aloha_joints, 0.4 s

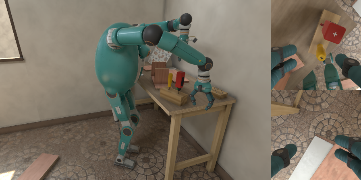R joints 95 64 -112 75 113 -55 49, 548 -353 873, 8 5 -100, 88 -47 4, 55, tips 0 -37 145, 12 35 147, -12 36 147. L joints 106 20 -66 78 -84 99 -29, 423 -87 1071, 1 0 -100, -34 -94 0, 56, tips 0 37 146, 12 -36 147, -12 -36 147. Torso joints 486. Base. Camera 391 -1230 1325, -22 89 -41, 97 24 1
[1.843, 0.355, -1.147, 1.359, -1.464, 1.727, -0.510, 0.45, 0.000, 0.037, 0.146, 0.012, -0.036, 0.147, -0.012, -0.036, 0.147, 1.666, 1.111, -1.948, 1.302, 1.980, -0.968, 0.858, 0.44, 0.000, -0.037, 0.145, 0.012, 0.035, 0.147, -0.012, 0.036, 0.147, 0.486, 0.000, 0.000, 0.000]

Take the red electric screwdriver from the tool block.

[1.807, 0.235, -1.197, 1.244, -1.528, 1.658, -0.777, 0.51, 0.000, 0.041, 0.146, 0.012, -0.040, 0.147, -0.012, -0.040, 0.147, 1.667, 1.111, -1.949, 1.303, 1.980, -0.968, 0.859, 0.44, 0.000, -0.037, 0.145, 0.012, 0.036, 0.147, -0.012, 0.036, 0.147, 0.486, 0.000, 0.000, 0.000]
